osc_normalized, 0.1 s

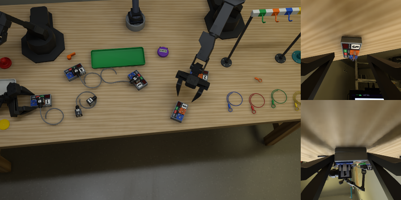R 368 -528 22, -7 79 -60, -100 -8 0, 65. L 479 145 73, 50 -35 -79, 56 83 0, 66. Camera 1023 -213 1412, -38 14 -92, 19 98 7

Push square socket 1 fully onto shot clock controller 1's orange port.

[0.003, -0.004, 0.009, 0.002, 0.006, -0.001, -1.00, 0.000, 0.000, 0.000, 0.000, 0.000, 0.000, -0.99]
